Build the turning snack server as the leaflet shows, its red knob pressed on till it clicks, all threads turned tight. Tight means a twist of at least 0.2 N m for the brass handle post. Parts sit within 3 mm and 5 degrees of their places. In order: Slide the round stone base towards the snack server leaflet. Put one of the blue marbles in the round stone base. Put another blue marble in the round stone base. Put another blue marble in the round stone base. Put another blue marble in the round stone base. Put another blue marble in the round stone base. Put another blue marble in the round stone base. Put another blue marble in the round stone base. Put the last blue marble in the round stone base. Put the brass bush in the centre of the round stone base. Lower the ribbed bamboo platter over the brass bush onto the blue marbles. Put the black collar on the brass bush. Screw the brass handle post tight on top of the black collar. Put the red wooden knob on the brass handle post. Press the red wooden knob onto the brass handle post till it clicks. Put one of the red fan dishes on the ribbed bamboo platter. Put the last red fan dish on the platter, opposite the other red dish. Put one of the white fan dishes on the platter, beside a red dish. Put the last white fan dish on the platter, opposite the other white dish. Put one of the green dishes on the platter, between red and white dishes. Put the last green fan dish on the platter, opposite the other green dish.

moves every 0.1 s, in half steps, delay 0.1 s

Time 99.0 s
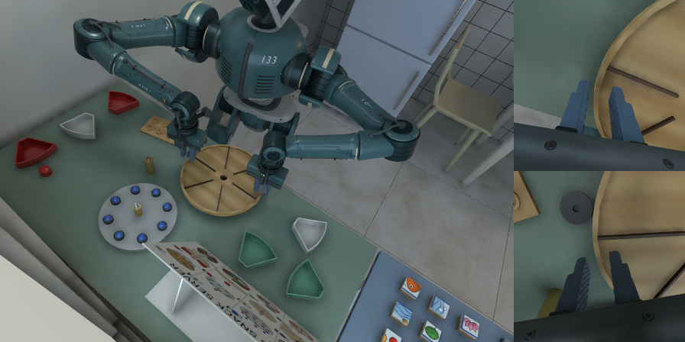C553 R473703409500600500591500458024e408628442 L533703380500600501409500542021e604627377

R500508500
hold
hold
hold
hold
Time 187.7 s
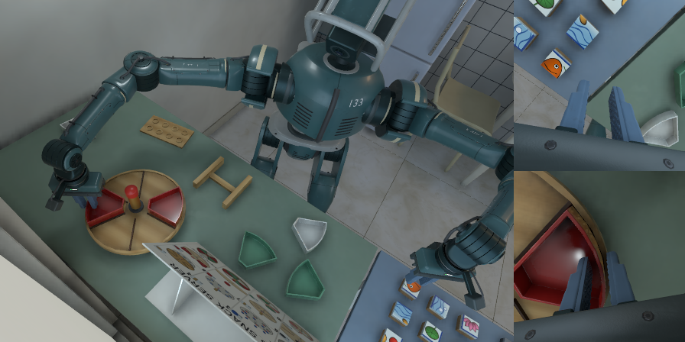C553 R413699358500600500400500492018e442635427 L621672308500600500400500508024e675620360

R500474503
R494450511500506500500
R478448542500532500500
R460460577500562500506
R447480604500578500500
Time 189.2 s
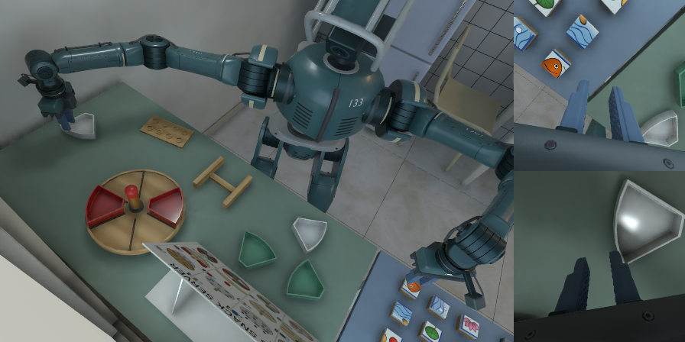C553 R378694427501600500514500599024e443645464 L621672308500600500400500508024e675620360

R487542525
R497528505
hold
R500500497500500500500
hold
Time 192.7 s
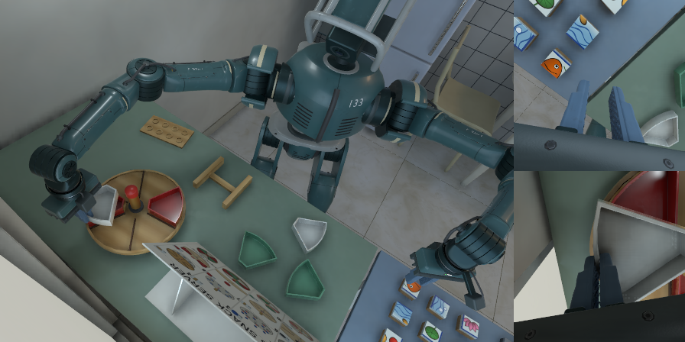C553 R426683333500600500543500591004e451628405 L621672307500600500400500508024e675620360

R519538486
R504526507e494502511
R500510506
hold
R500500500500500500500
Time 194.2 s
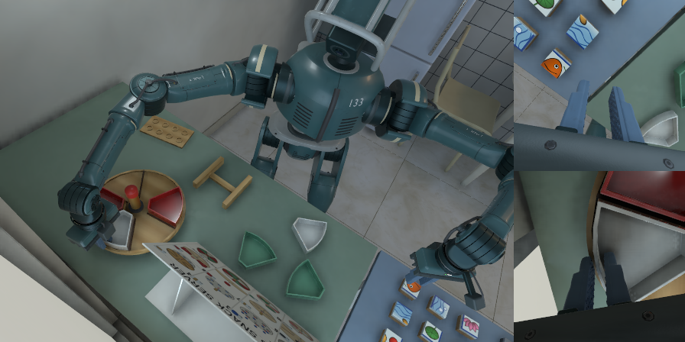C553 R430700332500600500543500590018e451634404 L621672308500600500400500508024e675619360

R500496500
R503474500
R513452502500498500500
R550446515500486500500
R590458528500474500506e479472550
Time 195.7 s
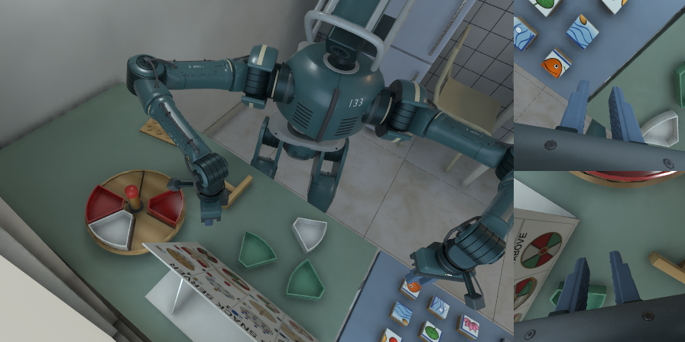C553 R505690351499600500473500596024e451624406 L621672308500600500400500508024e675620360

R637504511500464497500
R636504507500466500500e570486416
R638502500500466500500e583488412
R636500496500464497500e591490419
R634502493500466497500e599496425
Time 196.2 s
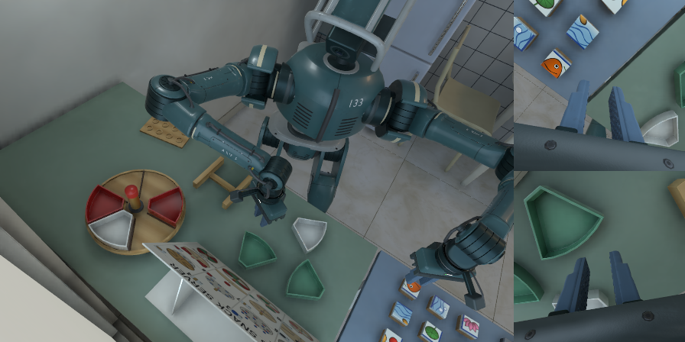C553 R537690352500600500447500585024e471621384 L621672308500600499400500508024e675619360

R634502490500466500500e607502431
R636502489500464500500e616506439
R633504488499464498500e614510452
R623516489499468498500e608518462
R607530489499472498500e600526472
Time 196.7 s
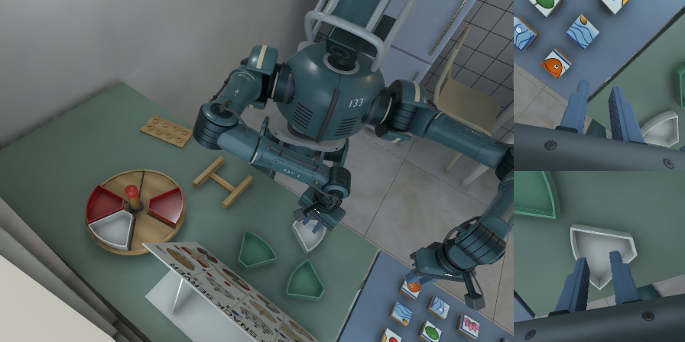C553 R572692349499600500423499564024e501623369 L621672308500600500400500508024e675620360

R567540492499482498500e565528483
R529544496e528526492
R503528497e503514497
hold
hold
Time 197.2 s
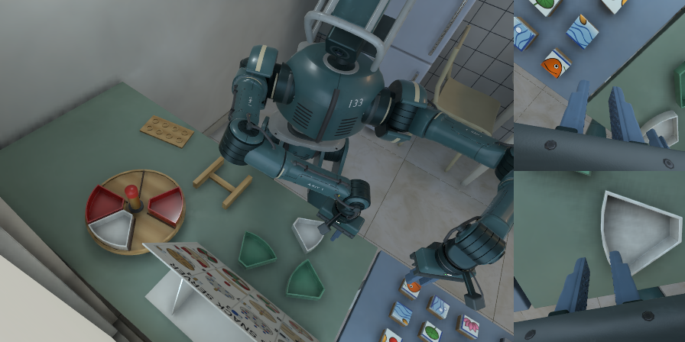C553 R581700348500600500418500558024e510628366 L621672308500600499400500508024e675620360

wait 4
R499500498
hold
hold
hold
R491524502
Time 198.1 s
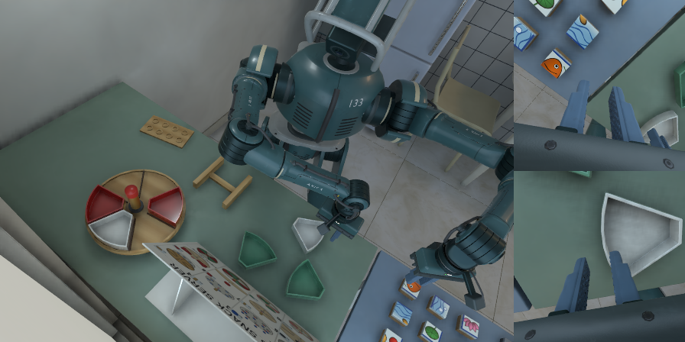C553 R580700348500600499418500558024e509628366 L621672308500600500400500508024e675620360

R484548503501502502500
R487556503
R496548501500500500476
R500528500
R500510500
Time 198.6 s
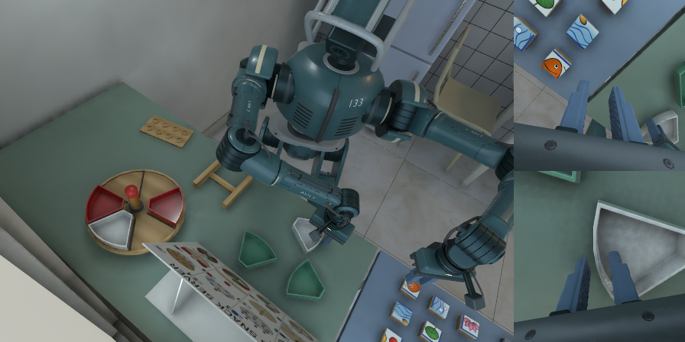C553 R578711348500600500419500558009e509634366 L621672308500600500400500508024e675620360

hold
hold
hold
R498496501
R494476502
R483452504500496500500
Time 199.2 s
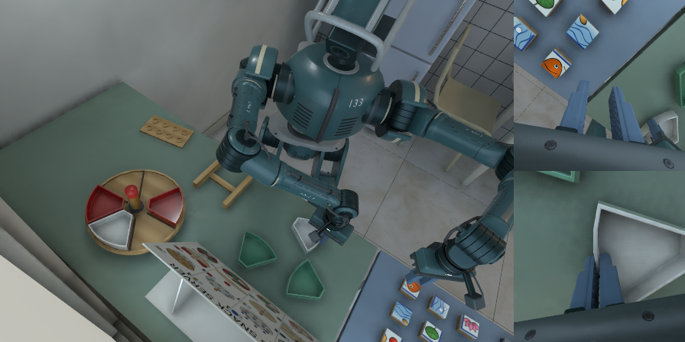C553 R578710349500600500419500558004e508633366 L621672308500600500400500508024e675620360

R446444517500478500500e442456516
R408446532500460500500
R384458540500450500500
R378468542501446502500
R375476545501446502500
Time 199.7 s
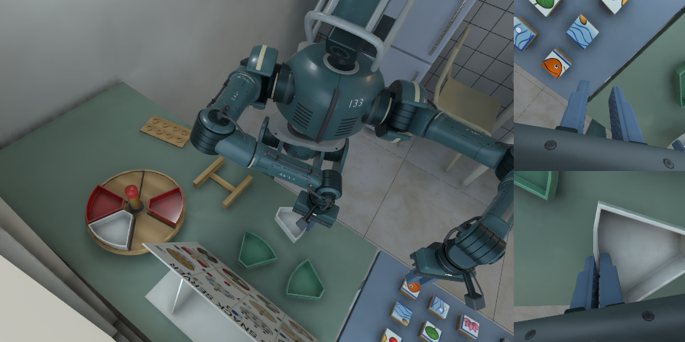C553 R555697357501600500404501527004e484625374 L621672308500600500400500508024e675620360

R373476543500446503500e387486577
R372476545500446503500e388490591
R372474545500446503500e393500606
R372476545501446502500e402508619
R372476545501446502500e414514630
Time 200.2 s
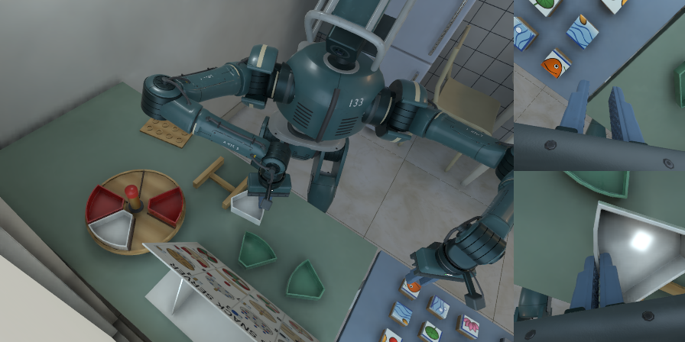C553 R525691367501600499401501484004e455624400 L621672308500600500400500508024e675620360

R372474545500446503500e427520639
R372474545501446504500
R372476545501446504500
R372476545500446503500
R372474545500446503500
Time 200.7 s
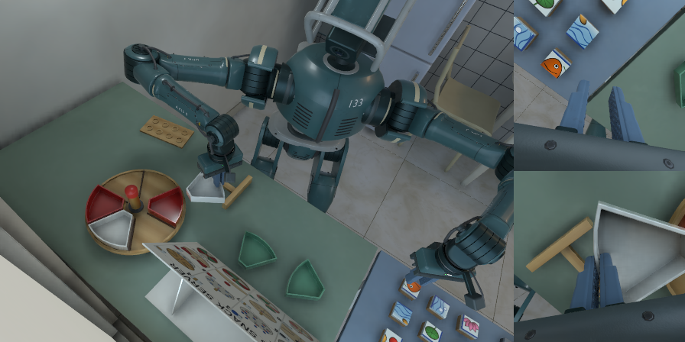C553 R489684380501600499424500435004e441633438 L621672308500600500400500508024e675620360

R372476542503446503500
R377492538503448503500
R390510529503454503500
R425526512500472503500
R463536497
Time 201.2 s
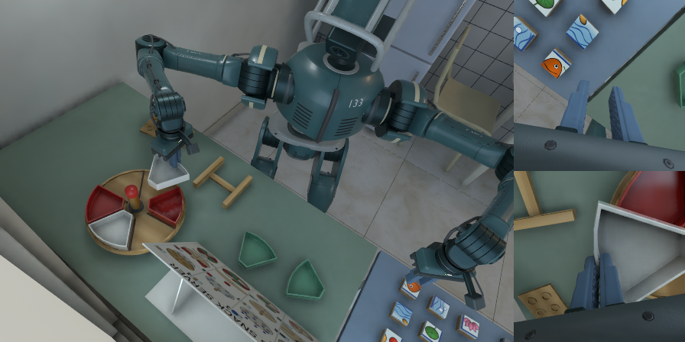C553 R463683388501600500455500411004e442642460 L621672308500600500400500508024e675620360

R488528492
hold
hold
hold
hold
R490514506
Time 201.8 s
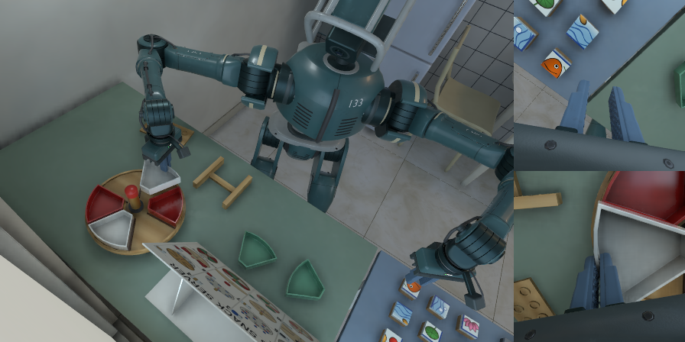C553 R460688387500600500456500410004e442642460 L621672308500600500400500508024e675620360

R482530510
R485542510
R493544504
R498540501
R498534501500500500514
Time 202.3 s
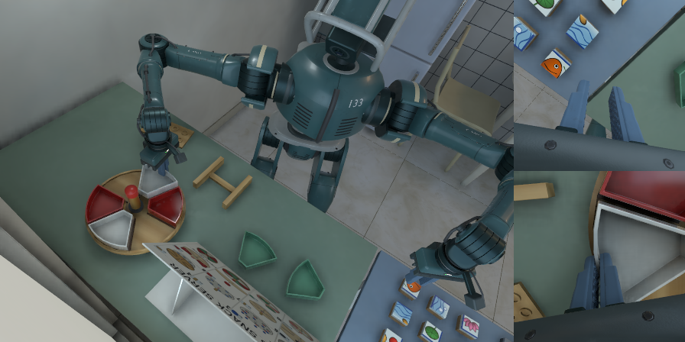C553 R458698389500600500456500410004e443643463 L621672308500600500400500508024e675620360

R500520500
R500506500
hold
R500494500
R502474499
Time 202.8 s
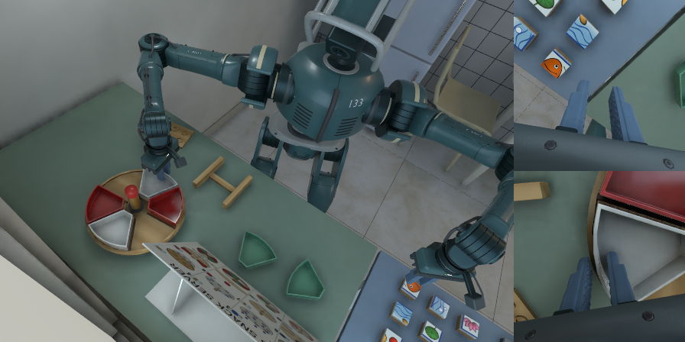C553 R458699389500600500456500410018e443643463 L621672308500600500400500508024e675620360

R510454494500498500500
R542450472500482500500
R576458447500466500506
R600476432500458500500e488462394
R607492428500458500500e498452378
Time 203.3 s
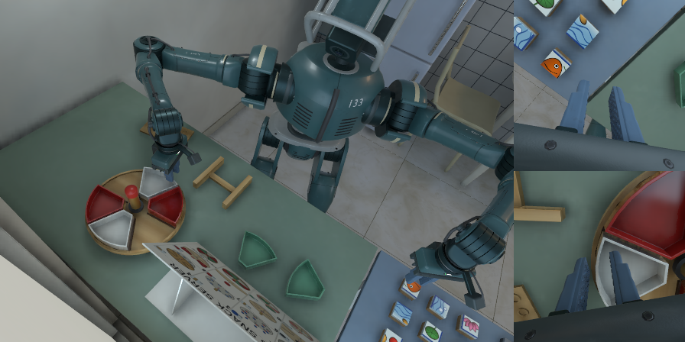C553 R471689379500600500475500403024e440638448 L621672308500600500400500508024e675619360

R609502427500456500500
R609502427500456500500
R610504426500456497500
R610502426499456498500
R610502426499454498500e560476374
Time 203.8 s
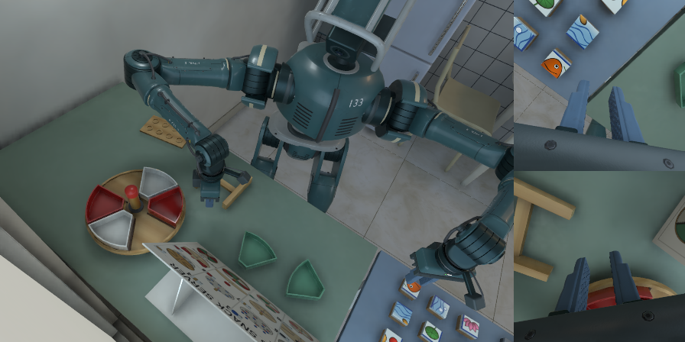C553 R500690360499600500515500401024e447628413 L621672308500600499400500508024e675620360

R610502426499454498500e571476383
R609504427499456498500
R609504427499456498500
R610502426499456498500
R610502426499456498500
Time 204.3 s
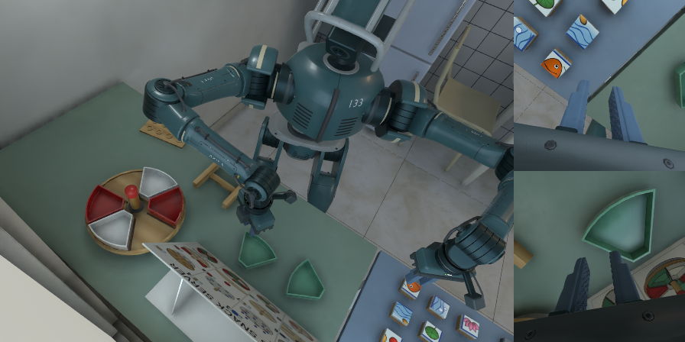C553 R529690341500600500553501415024e468625384 L621672308500600499400500508024e675620360

R608502426499456498500e606506427
R603506427500456500500e608510438
R597516432497458500500e606520448
R584532441497462500500e598526460
R550542462497478500500e564526476
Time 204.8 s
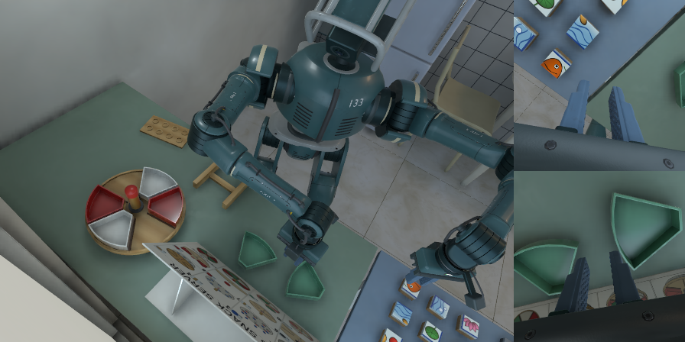C553 R557695322500600501583501444024e496629369 L621672308500600500400500508024e675620360

R518542481e528524489
R502528493499500498500e503518497
hold
hold
R497500500
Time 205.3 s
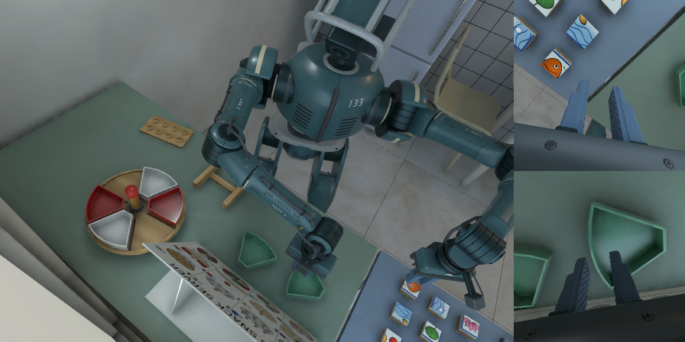C553 R558699321500600500583500445024e500633367 L621672308500600500400500508024e675620360

hold
hold
R494514502
R488530505500502500500
R487542503
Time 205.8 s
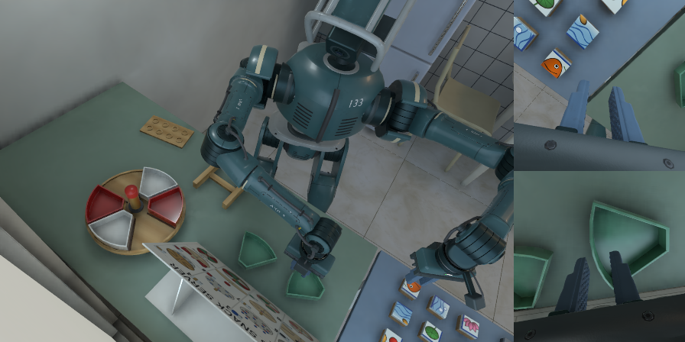C553 R556704322500600500583500444024e498635367 L621672308500600500400500508024e675620360

R491542502500502500500
R496538501
R498530501500500500476
R500518500
hold
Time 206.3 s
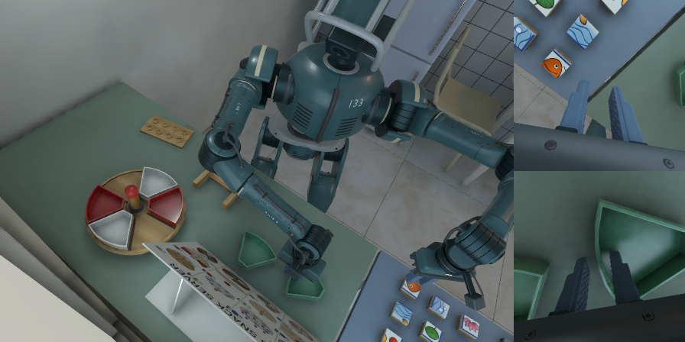C553 R555711322500600500583500443024e498639367 L621672308500600500400500508024e675620360

hold
hold
hold
hold
hold
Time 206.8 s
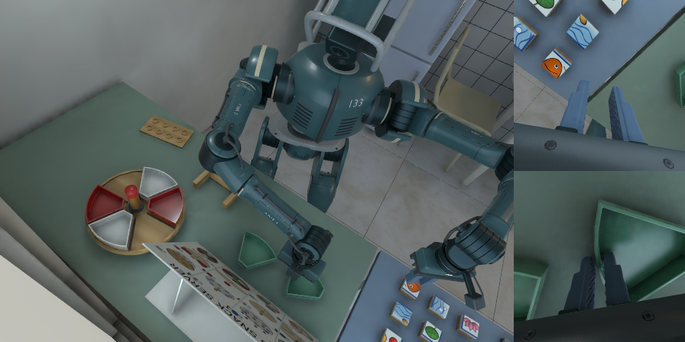C553 R555711322500600500583500444005e498639367 L621672308500600500400500508024e675620360

hold
hold
R500496500
R497474503
R489448509500502500500e480466507
R464430529500504500500e452450518
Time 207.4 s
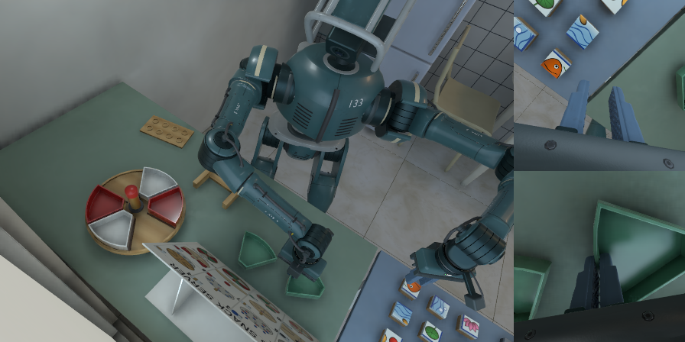C553 R554704323500600500582500443004e496636368 L621672307500600500400500508024e675619360

R435428553500508500500
R412444573500508500500
R402460579500508500500
R399474585500510500500e392478574
R396478587502510499500e397482586
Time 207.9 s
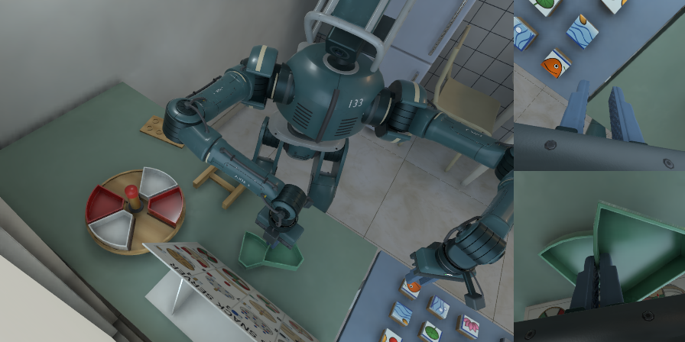C553 R533693341500600499578499437004e471627382 L621672308500600500400500508024e675620360

R394478586503510500500e405488595
R392480583501510502500e410498607
R388478578501510502500e418508616
R385478575501510502500e427512627
R383480569501510502500e441518630
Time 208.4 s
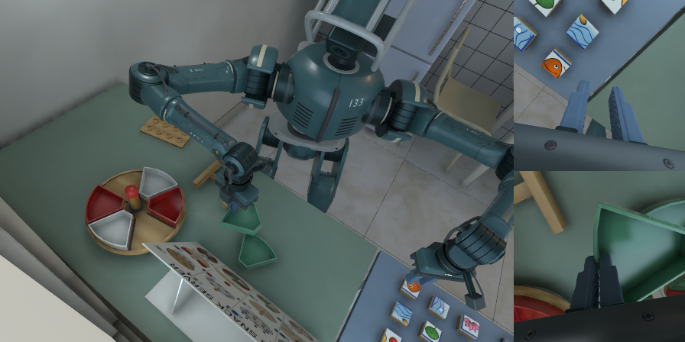C553 R502687364500600499571500430004e448627411 L621672308500600500400500508024e675619360

R380480566501510502500e453528636
R376478562501510502500e466534635
R375478558500508500500
R373478552500510500500
R372480547501510502500
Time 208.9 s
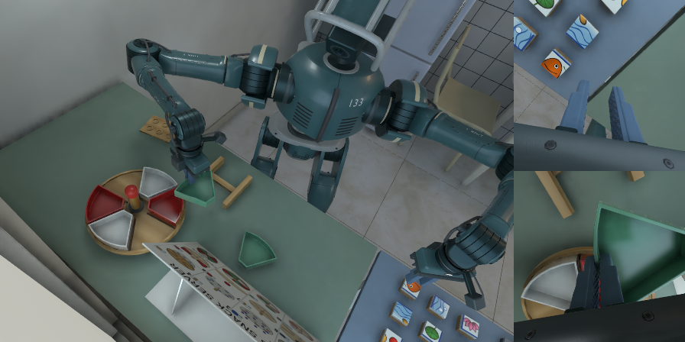C553 R470681379501600499565499424004e440636445 L621672308500600500400500508024e675620360

R369480544501510502500
R367478541501510502500
R368478540501510502500
R372486539501510502500e510520533
R389516527501508502500e506516522
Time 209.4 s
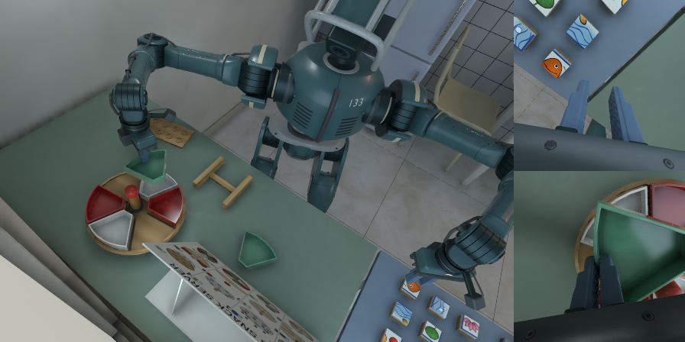C553 R440676388501600500559499419004e443642461 L621672308500600500400500508024e675620360

R413546512501506502500e504510510
R452556499501504502500
R486550493
R500530494
hold
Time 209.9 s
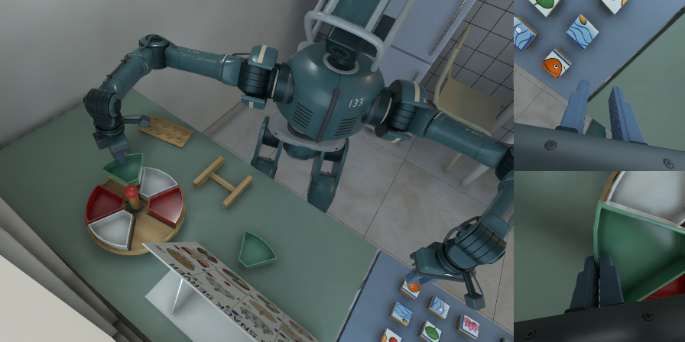C553 R429688389500600500556500417004e443643462 L621672308500600500400500508024e675620360

hold
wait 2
R491514492
R484528485
R485540486500498500500
R492542494
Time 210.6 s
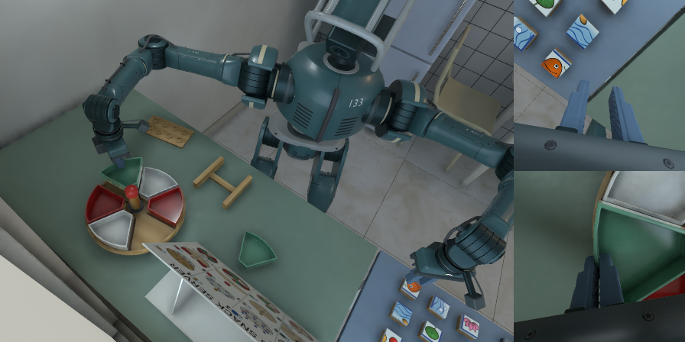C553 R427692387500600500556500417004e442642460 L621672308500600500400500508024e675620360

R496540498
R500534500500500500514
R502520499
hold
R500500500
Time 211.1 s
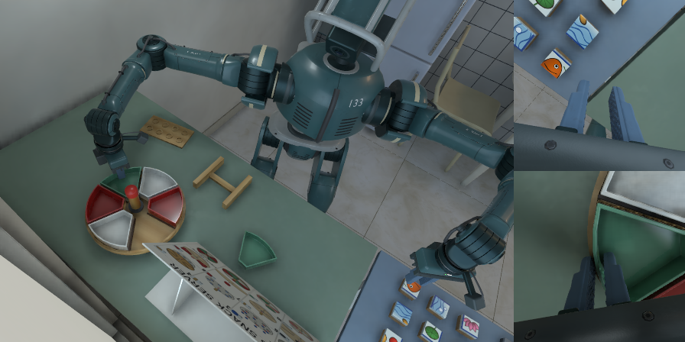C553 R426700386500600500557500418018e442642460 L621672308500600500400500508024e675620360

R500496500
R502474499
R510454496500502500500
R545448482498516501500
R583458468500530500506
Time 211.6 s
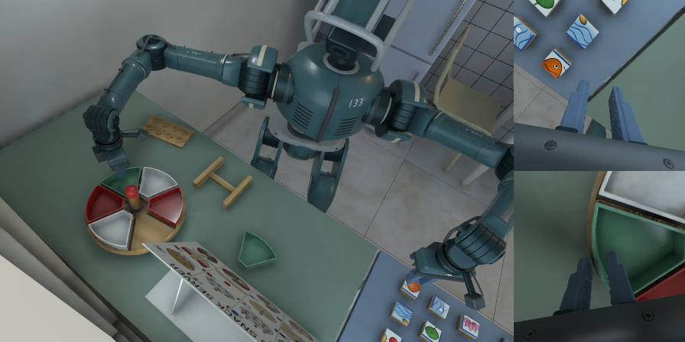C553 R428694386500600500555500417018e442642459 L621672308500600500400500508024e675620360

R608476457500536500500
R617492452499538498500
R620500452499540498500
R620502452500542497500e500472429
R621502454500542497500
